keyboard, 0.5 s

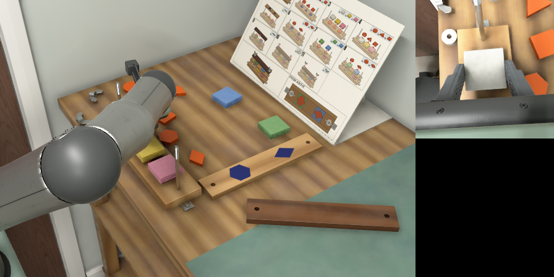R -171 792 967, -32 81 49, 84 0 54, 55. Camera 1662, 0 65 76, 100 0 0

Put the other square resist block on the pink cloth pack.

> r5 z11
